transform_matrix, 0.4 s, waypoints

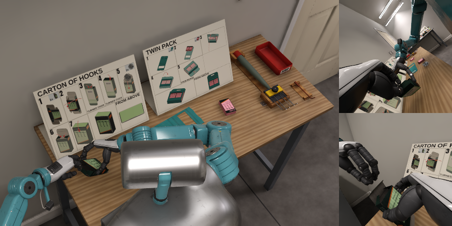R 428 -27 132, -10 69 -72, 98 17 3, 58, tips 15 10 125, 21 83 126, 4 83 126. L 414 42 185, 8 -51 -86, -14 85 -51, 7, tips 16 -35 124, 21 -58 125, 4 -58 125. Base. Camera -318 417 1567, 42 -45 -79, -65 -76 9
right matrix: -0.145 0.985 -0.097 0.428 0.703 0.172 0.691 -0.027 0.697 0.032 -0.717 0.132; gripper: 0.058; thumb: 0.015 0.010 0.125; index: 0.021 0.083 0.126; middle: 0.004 0.083 0.126
left matrix: -0.987 -0.137 0.080 0.414 -0.158 0.848 -0.506 0.042 0.001 -0.512 -0.859 0.185; gripper: 0.007; thumb: 0.016 -0.035 0.124; index: 0.021 -0.058 0.125; middle: 0.004 -0.058 0.125
base: 0.000 0.000 0.000

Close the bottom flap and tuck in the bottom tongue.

right matrix: -0.144 0.985 -0.099 0.427 0.697 0.172 0.697 -0.027 0.703 0.032 -0.711 0.133; gripper: 0.043; thumb: 0.017 0.041 0.119; index: 0.020 0.063 0.123; middle: 0.004 0.071 0.124
left matrix: -0.987 -0.136 0.080 0.415 -0.158 0.848 -0.505 0.042 0.001 -0.512 -0.859 0.183; thumb: 0.016 -0.036 0.125
base: -0.001 0.001 0.000
